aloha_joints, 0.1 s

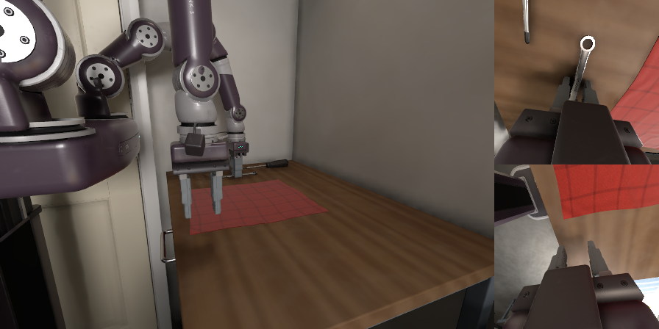R joints -11 11 37 130 -1 2 -80, 271 -149 959, -1 0 -100, 100 2 -1, 42. L joints 13 48 15 97 0 19 -9, 452 276 894, 0 0 -100, 6 -100 0, 27. Torso joints 792. Base. Camera 227 -559 1141, 30 92 -24, 95 -31 -1
[0.218, 0.841, 0.263, 1.694, 0.002, 0.340, -0.161, 0.29, -0.188, 0.193, 0.643, 2.275, -0.011, 0.035, -1.388, 0.45, 0.792, 0.000, 0.000, 0.000]

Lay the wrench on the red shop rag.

[0.219, 0.844, 0.263, 1.692, 0.002, 0.339, -0.163, 0.00, -0.188, 0.194, 0.643, 2.274, -0.010, 0.034, -1.389, 0.45, 0.792, 0.000, 0.000, 0.000]
